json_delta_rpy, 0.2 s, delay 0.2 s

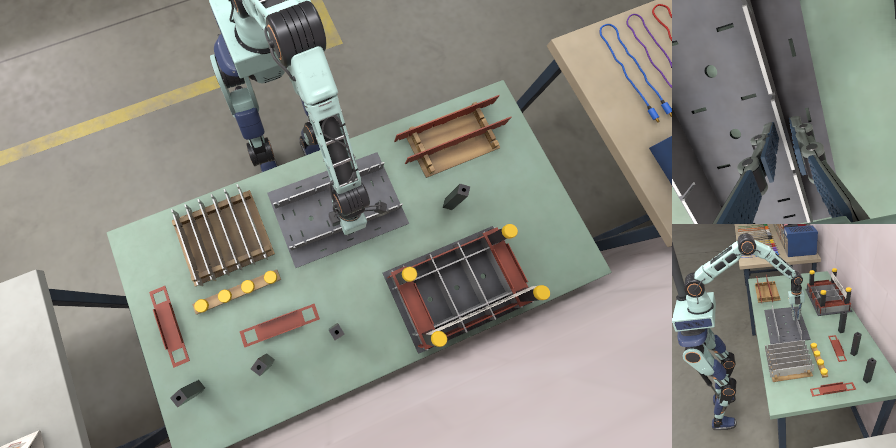R 606 24 872, 1 1 -100, 100 -2 1, 18. Base. Camera 824 -124 2031, -20 10 -98, 38 92 2

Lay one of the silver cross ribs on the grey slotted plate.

{"arm": {"position": {"x": -1.5, "y": -1.8, "z": 23.9}, "rotation": {"roll": 0.0, "pitch": 0.0, "yaw": -0.7}}}
